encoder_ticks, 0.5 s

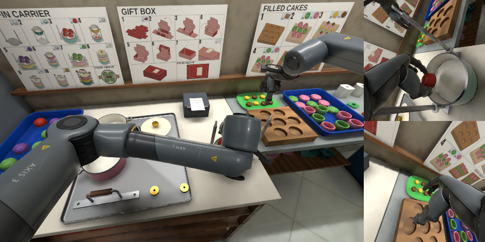R joints 83 93 -84 86 -97 55 -142, 624 -418 151, 0 0 -100, 94 -35 0, 76, tips 17 0 124, 28 93 125, 6 93 124, -13 40 67. L joints 79 14 -80 106 34 -88 67, 456 -200 87, 22 20 -95, -80 60 -6, 22, tips 17 -20 124, 26 -73 125, 6 -44 68, -13 -41 61. Torso joints 572. Base. Head -7 43. Camera 132 -10 512, 72 -9 -69, -12 -99 0
2989,3102,1095,3026,947,2675,431,76,17,0,124,28,93,125,6,93,124,-13,40,67,2951,2202,1142,3259,2432,1043,2816,22,17,-20,124,26,-73,125,6,-44,68,-13,-41,61,572,0,0,2048,1969,2543

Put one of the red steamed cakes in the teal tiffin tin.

2989,3103,1095,3027,947,2675,431,76,16,1,124,28,93,125,6,93,125,-13,40,67,2915,2198,1101,3241,2391,1079,2832,7,18,-24,123,26,-68,124,6,-44,68,-13,-41,61,572,0,0,2048,1969,2543
